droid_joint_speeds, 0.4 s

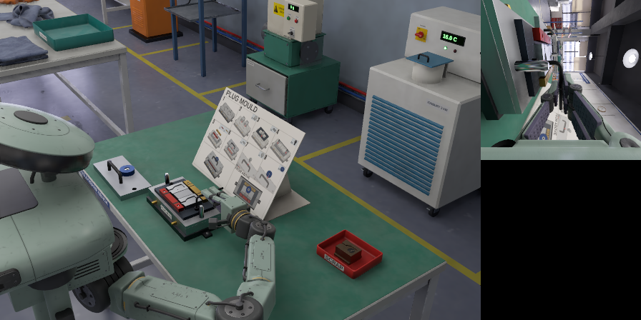R joints 68 97 -96 122 13 39 168, 627 189 103, -2 100 -1, 3 1 100, 6. Torso joints 504. Base. Camera -31 -950 984, 48 72 -50, 83 -56 0

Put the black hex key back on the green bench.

[0.07, 0.23, 0.25, -0.01, 0.14, 0.06, 0.16, 1.00, -0.002, 0.000, 0.000, 0.000]
